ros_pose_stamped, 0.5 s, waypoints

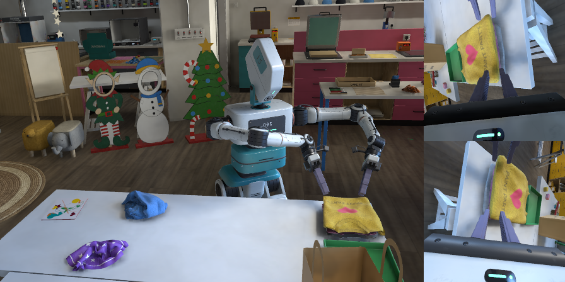R 457 144 845, 71 2 -71, 67 -36 65, 28. L 534 285 844, 41 -56 -72, -67 36 -65, 28. Base. Camera 1823 -845 1725, -89 29 -35, 33 94 -4
right_pose: {position: {x: 0.4574, y: 0.1437, z: 0.8447}, orientation: {x: 0.760, y: 0.525, z: 0.321, w: 0.207}}
right_gripper: {position: 0.0281}
left_pose: {position: {x: 0.5340, y: 0.2855, z: 0.8442}, orientation: {x: -0.430, y: 0.823, z: -0.369, w: 0.056}}
left_gripper: {position: 0.0283}
base: {forward: 0.0000, left: 0.0000, turn_left: 0.000}

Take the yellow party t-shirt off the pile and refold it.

right_pose: {position: {x: 0.4650, y: 0.1349, z: 0.9221}, orientation: {x: 0.807, y: 0.524, z: 0.257, w: 0.086}}
left_pose: {position: {x: 0.5473, y: 0.2796, z: 0.9238}, orientation: {x: -0.469, y: 0.848, z: -0.245, w: -0.002}}
base: {forward: 0.0002, left: 0.0000, turn_left: -0.001}
